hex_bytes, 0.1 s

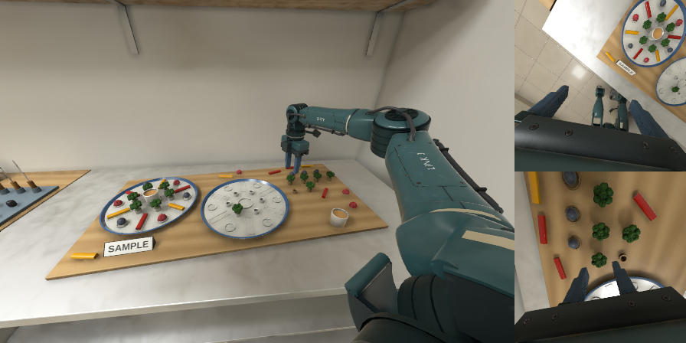R 139 334 597, 1 100 -1, 45 -1 -89, 43. L -443 60 195, 0 100 0, 85 0 53, 110. Base. Head -32 31. Camera 428, 0 51 86, 100 0 0

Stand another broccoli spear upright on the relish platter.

8007F08668008008009B8800800800800800800000800800800800800
